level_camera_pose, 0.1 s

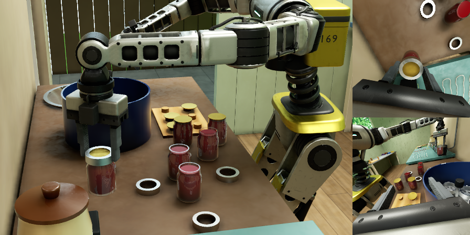R -76 445 1522, 39 17 -91, -92 1 -39, 88. L -153 452 915, 0 100 -1, 94 0 -33, 58. Base. Camera 637, 0 38 92, 100 0 0
R481611631539517409408501461088 L462613479500600499594500467058 B500500500

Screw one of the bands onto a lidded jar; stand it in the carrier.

L462606490500600500599500488052
